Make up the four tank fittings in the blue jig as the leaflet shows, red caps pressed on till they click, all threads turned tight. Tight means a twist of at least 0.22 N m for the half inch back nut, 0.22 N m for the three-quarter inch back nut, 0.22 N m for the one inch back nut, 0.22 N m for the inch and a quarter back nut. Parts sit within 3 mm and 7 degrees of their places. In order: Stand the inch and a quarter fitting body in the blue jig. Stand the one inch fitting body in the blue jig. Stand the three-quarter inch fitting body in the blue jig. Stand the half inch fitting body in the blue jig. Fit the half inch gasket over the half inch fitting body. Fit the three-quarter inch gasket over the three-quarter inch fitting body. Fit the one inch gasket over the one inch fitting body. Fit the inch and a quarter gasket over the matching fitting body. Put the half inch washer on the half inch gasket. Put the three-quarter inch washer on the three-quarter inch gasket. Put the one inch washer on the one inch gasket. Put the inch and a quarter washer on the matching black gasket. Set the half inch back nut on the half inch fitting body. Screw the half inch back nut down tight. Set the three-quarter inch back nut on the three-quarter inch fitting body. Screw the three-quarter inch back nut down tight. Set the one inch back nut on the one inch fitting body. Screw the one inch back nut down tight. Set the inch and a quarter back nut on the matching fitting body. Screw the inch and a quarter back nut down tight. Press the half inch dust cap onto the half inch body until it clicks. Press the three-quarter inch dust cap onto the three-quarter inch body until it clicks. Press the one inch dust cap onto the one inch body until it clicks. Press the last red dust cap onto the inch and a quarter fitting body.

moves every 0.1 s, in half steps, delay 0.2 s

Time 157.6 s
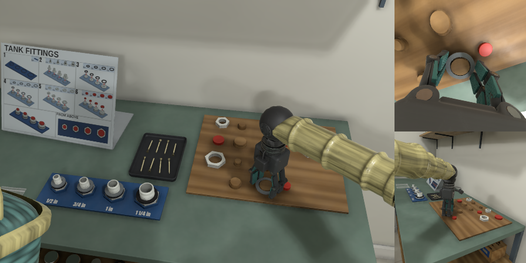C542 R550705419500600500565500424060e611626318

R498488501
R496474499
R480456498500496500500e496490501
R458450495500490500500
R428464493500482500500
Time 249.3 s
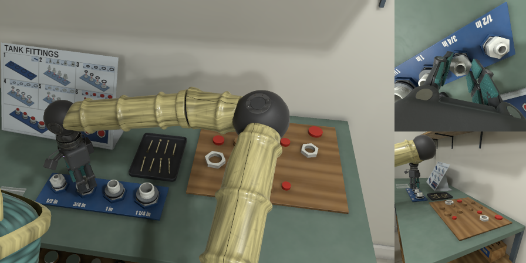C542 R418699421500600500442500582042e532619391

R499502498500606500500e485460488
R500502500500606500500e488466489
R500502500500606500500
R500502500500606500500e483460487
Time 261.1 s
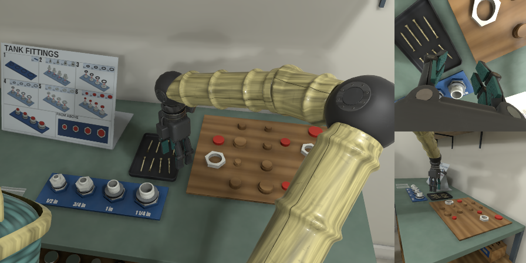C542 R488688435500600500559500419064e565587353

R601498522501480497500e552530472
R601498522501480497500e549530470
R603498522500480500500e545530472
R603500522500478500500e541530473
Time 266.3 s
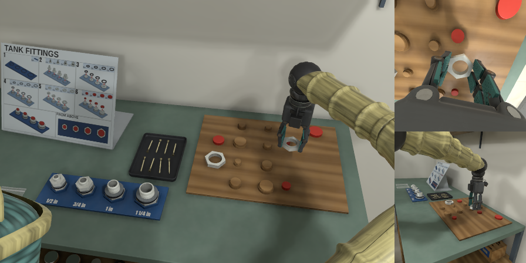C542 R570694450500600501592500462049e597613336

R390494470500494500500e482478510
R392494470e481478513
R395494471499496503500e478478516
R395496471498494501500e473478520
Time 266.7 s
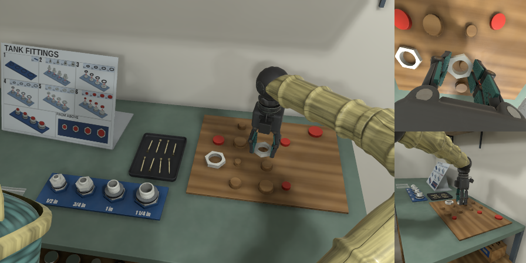C542 R547693444501600501594500466049e595608336

R393496471498494501500e470478523
R390494470501494502500e468476524
R392494470501494502500e466474524
R395494471e462476530
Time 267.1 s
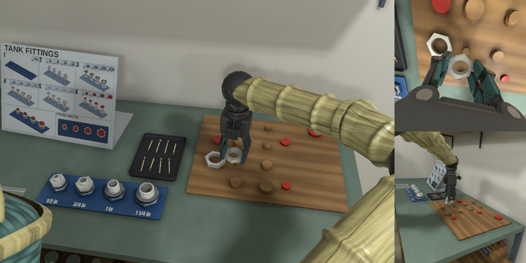C542 R525692438500600500595500469049e589603341

R395494471498496501500e458476531
R395494471498494501500e454476533
R395496471501494502500e450476534
R393494471501494502500e449476535
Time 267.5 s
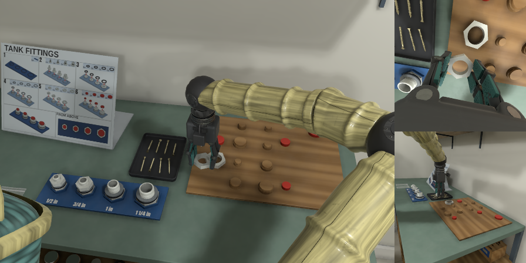C542 R502691432501600500596499473049e580597347

R395496471500494500500e443478537
R395496471498494501500e440478535
R395496471499496503500e437480537
R395496471501496502500e434480535
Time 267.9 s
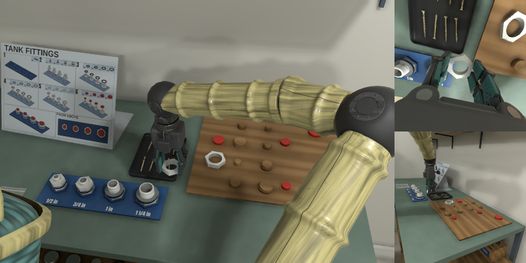C542 R478690425501600500597499477049e568591354

R395498471501494502500e430482535
R395500473500494500500e430486535
R407502475500496500500
R423506478499496503500
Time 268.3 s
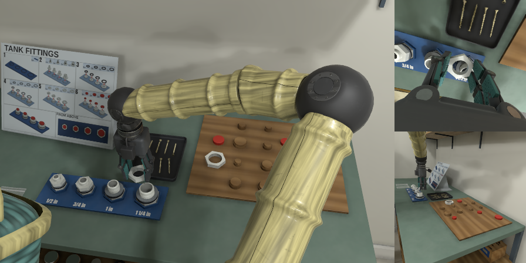C542 R455689419500600500598500481049e553587362

R448510484
R471512491
R488508496e493506509
R496502499e502506506
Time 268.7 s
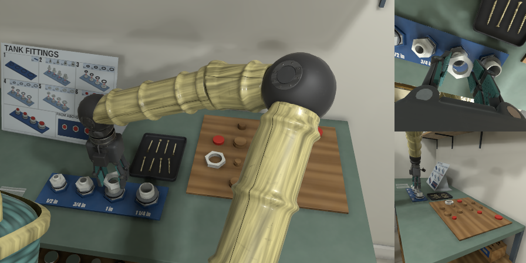C542 R441691415500600500599500483049e540584368

hold
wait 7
R500500500
R502500499
hold
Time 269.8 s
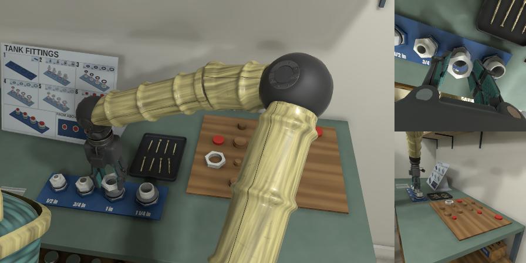C542 R440692415499600500599500483049e540585369

R500500500
hold
hold
hold
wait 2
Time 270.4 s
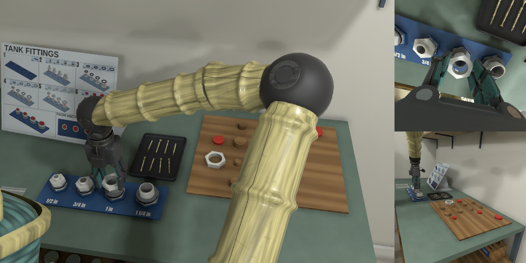C542 R440692415500600500599500483049e540585369

R498502501
R498504505
R498506507
R499508504
R499508503
R499506503
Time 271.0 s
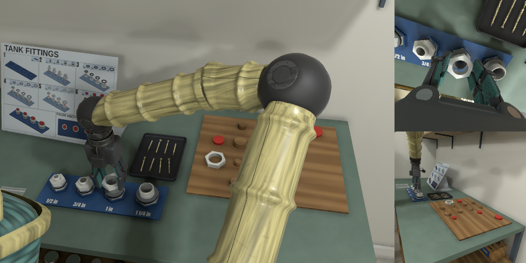C542 R440693416500600500599500483049e539586370

R499506504
R501508502
R500510500
R500510500
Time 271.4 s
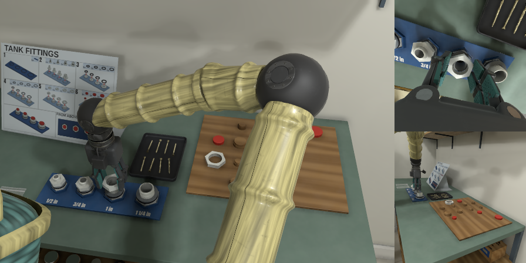C542 R440695417500600500599500483049e539586370

R500510500
R499512498e498508505
R499512498e498510507
R500510500e498506505
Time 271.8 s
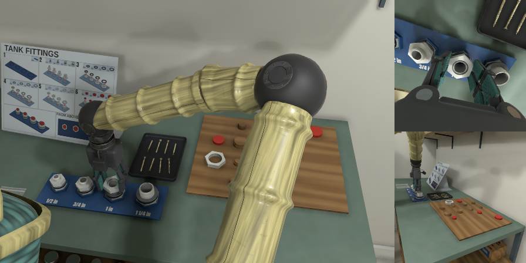C542 R440697417500600500599500483049e538587371

R500500500
hold
hold
hold
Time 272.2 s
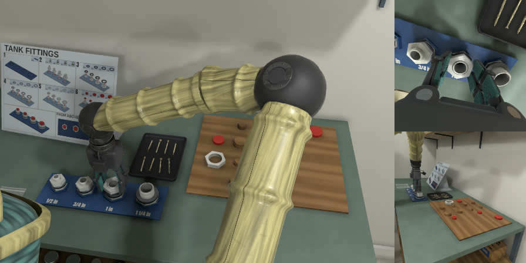C542 R440697417500600500599500483049e538587371

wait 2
R498500501500546500500
R497500499499592498500e459452478
R497502499499612498500e451446475
R500502500502614499500e445444470
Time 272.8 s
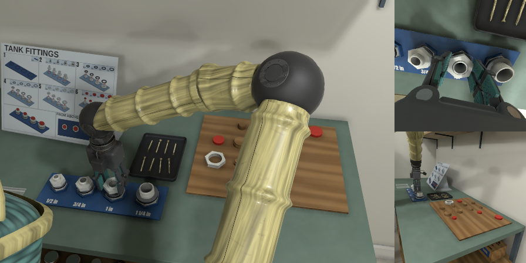C542 R440697417500600500592500461049e536585370

R500502500500616500500
R499502498499616498500e431442467
R499502498499616498500e427446466
R499502498500614500500e422448464
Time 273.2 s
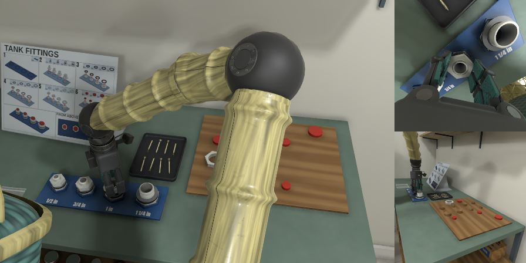C542 R440697417500600500530500405049e525573364

R499502498499598498500e428458468
R499504498499578498500e416460465
R499504498499568498500e376450448
R499504498499552498500e370456448
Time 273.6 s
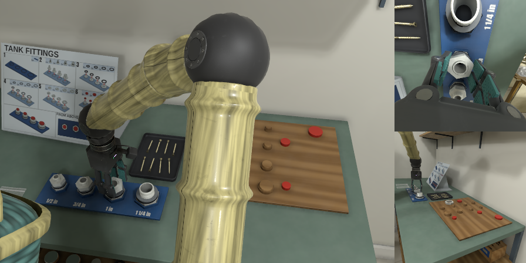C542 R440697417499600500454500411049e510562357

R499504498501526496500
R500504500499508498500
hold
hold
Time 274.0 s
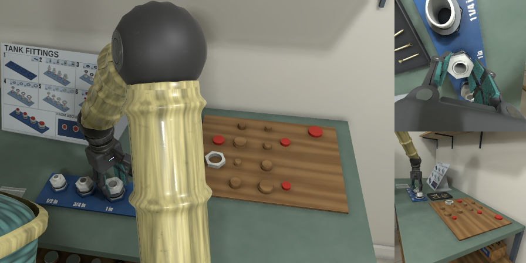C542 R439697417500600501429501429049e489554348

R498500501500500500500
hold
hold
hold
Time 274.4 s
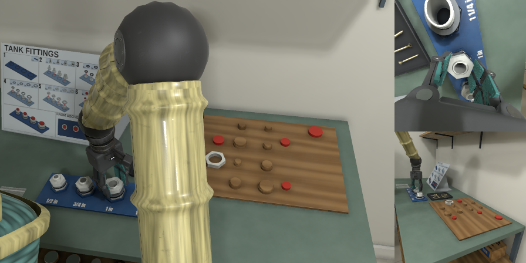C542 R440697417499600500428500430049e489554348

hold
R500500500500500500514
hold
hold
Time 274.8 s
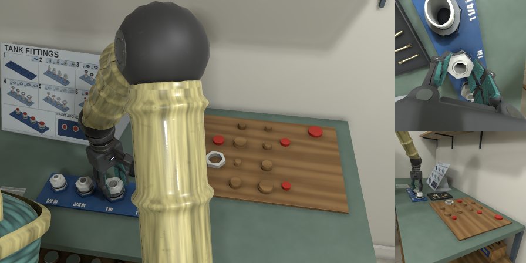C542 R440697417499600500429499430049e489554348

hold
R499500498502476499500
R499502498501432497500e548514522
R500502500499400498500
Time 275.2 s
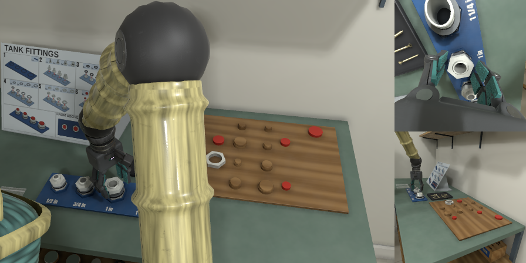C542 R440697417500600500430500428063e489554348

R501502502498390501500e588536541
R500500500498388501500
R499498498500388500500e586544540
R498498501501390502500
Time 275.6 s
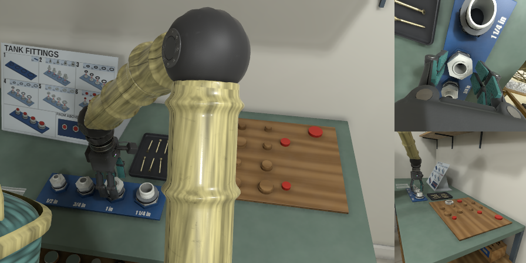C542 R440698417500600500496500400063e502559354

R500500500501390502500e578554536
R500502500500390500500
R498500501500390500500e563558535
R498498501500390500500
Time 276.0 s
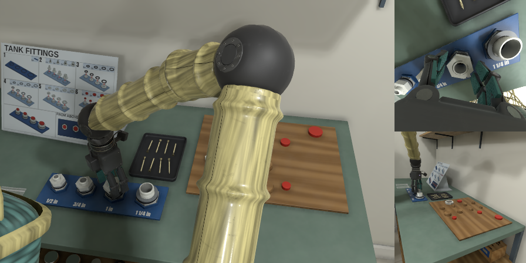C542 R440698417500600501572500430063e520569362

R500500500500388500500e553558530
R499500498499388498500e548560530
R500500500499390498500
R498500501500390500500e538554523
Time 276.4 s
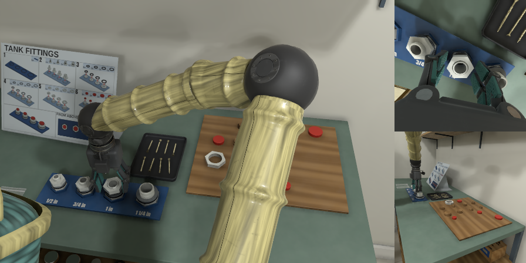C542 R440698417500600501600500507063e533581369

R497500499500388500500
R500500500500390500500e532552521
R498500501500392500500
R500500500500394500500e525548517
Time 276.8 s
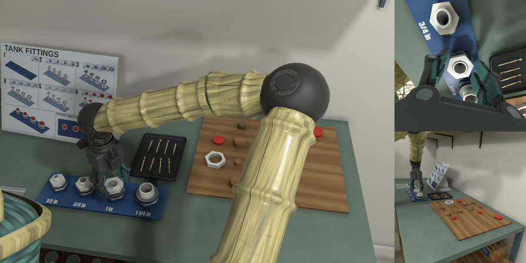C542 R440698417500600501562499578063e541593374

R500500500499394498500
R500500500499394498500e518544515
R498500501500394500500
R500500500500394500500e517542513
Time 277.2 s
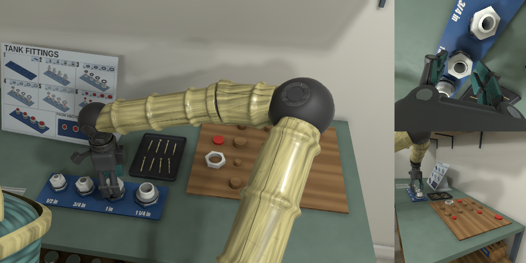C542 R440698417501600500487500599063e547603377

R500500500500394500500
R499502498500394500500e512538511
R497500499500394500500e512540511
R500500500500394500500e510536509
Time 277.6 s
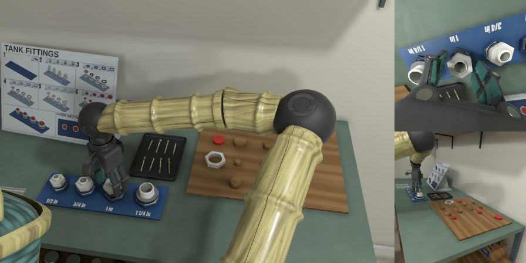C542 R440698417500600500420500560063e550611380

R500500500499396498500e510532509
R500498500500394500500
R500500500500394500500e506528506
R500500500502396499481e507534508
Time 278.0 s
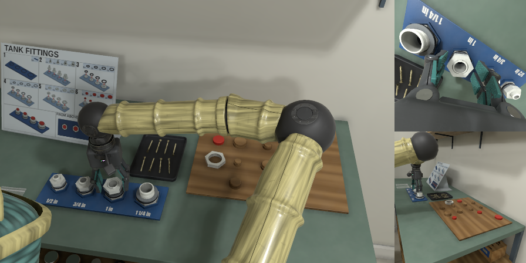C542 R440698417500600500401500485063e553619382

R500502500500426500500
R498500501500468500500
hold
hold
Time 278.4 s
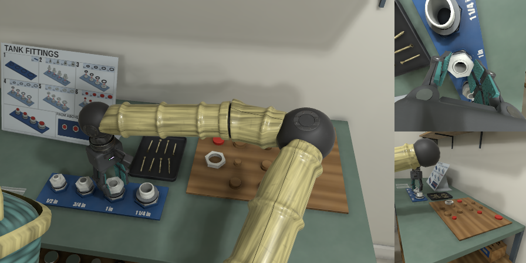C542 R440698417500600500429500429049e554625384

hold
R499500498500544500500e497488497
R499500498500586500500e496478495
R500500500500600500500
R500500500498602501500e494474494
